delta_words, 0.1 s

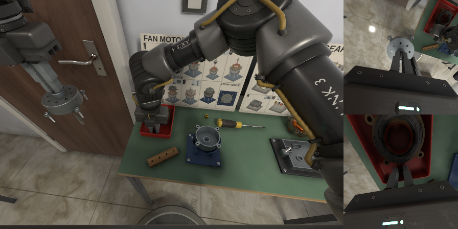R -70 487 330, 0 100 0, 99 0 -12, 15. L -269 208 260, 0 100 0, 100 0 -2, 7. Base. Head 0 50. Camera 510, 0 77 64, 100 0 0

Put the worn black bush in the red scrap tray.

R right 1 tipaway 0 open 15 L up 1 close 7 B500500500
